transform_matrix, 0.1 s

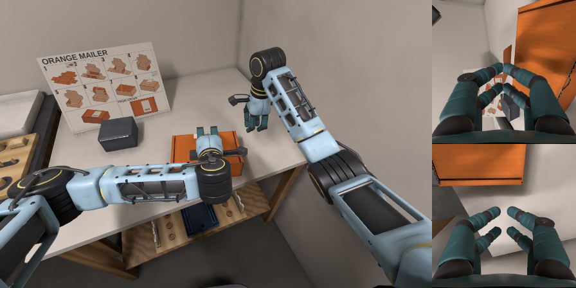R 586 -181 134, 6 0 -100, 100 1 6, 9, tips 18 -12 131, 19 12 131, -19 12 131, -19 -12 131. L 515 -20 166, 91 2 -42, -42 0 -91, 0, tips 18 4 130, 19 -7 131, -19 -7 130, -19 4 130. Base. Head -6 48. Camera 133 -9 566, 66 -7 -75, -10 -100 0
right matrix: -0.012 0.998 0.056 0.586 1.000 0.012 -0.003 -0.181 -0.003 0.056 -0.998 0.134; gripper: 0.009; thumb: 0.018 -0.012 0.131; index: 0.019 0.012 0.131; middle: -0.019 0.012 0.131; ring: -0.019 -0.012 0.131
left matrix: 0.017 -0.424 0.906 0.515 -1.000 -0.005 0.017 -0.020 -0.003 -0.906 -0.424 0.166; gripper: 0.000; thumb: 0.018 0.004 0.130; index: 0.019 -0.007 0.131; middle: -0.019 -0.007 0.130; ring: -0.019 0.004 0.130
base: 0.000 0.000 0.000
head: -0.099 0.839

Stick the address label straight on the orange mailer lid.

right matrix: -0.012 0.998 0.055 0.586 1.000 0.012 -0.004 -0.181 -0.004 0.055 -0.998 0.134; thumb: 0.018 -0.013 0.131; ring: -0.019 -0.013 0.131
left matrix: 0.008 -0.424 0.905 0.511 -1.000 -0.002 0.008 -0.032 -0.001 -0.905 -0.424 0.166; thumb: 0.018 -0.002 0.127; index: 0.019 0.007 0.124; middle: -0.019 0.004 0.125; ring: -0.019 -0.005 0.125
head: -0.100 0.838
